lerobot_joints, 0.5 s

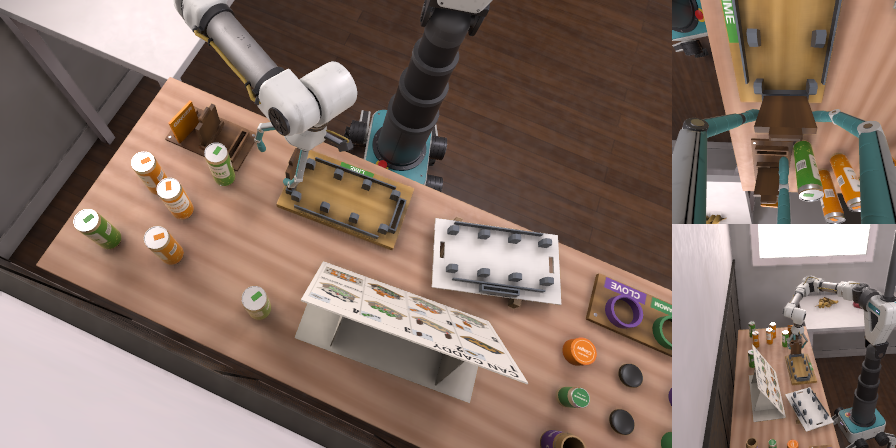R joints 80 61 -89 112 -107 97 -89, 416 -312 99, -4 -27 -96, 77 -62 14, 85, tips 0 -45 200, 38 27 200, -47 27 199. Torso joints 426. Base. Camera 871 -183 991, -35 1 -94, -18 98 7
{"j1.pos": 79.5, "j2.pos": 61.4, "j3.pos": -89.5, "j4.pos": 112.3, "j5.pos": -106.7, "j6.pos": 97.2, "j7.pos": -89.0, "grip.pos": 48, "thumb_x.pos": 0.0, "thumb_y.pos": -44.8, "thumb_z.pos": 200.3, "index_x.pos": 38.5, "index_y.pos": 27.5, "index_z.pos": 200.1, "middle_x.pos": -46.8, "middle_y.pos": 26.9, "middle_z.pos": 199.4, "t1.pos": 426.0, "forward.pos": 0.0, "left.pos": 0.0, "turn_left.pos": 0.0}

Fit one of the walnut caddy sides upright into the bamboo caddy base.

{"j1.pos": 79.0, "j2.pos": 61.2, "j3.pos": -89.7, "j4.pos": 111.9, "j5.pos": -107.0, "j6.pos": 96.7, "j7.pos": -88.7, "grip.pos": 40, "thumb_x.pos": 0.0, "thumb_y.pos": -35.1, "thumb_z.pos": 199.0, "index_x.pos": 29.6, "index_y.pos": 15.5, "index_z.pos": 199.3, "middle_x.pos": -46.5, "middle_y.pos": 27.0, "middle_z.pos": 199.4, "t1.pos": 425.8, "forward.pos": 0.0, "left.pos": 0.1, "turn_left.pos": 0.0}
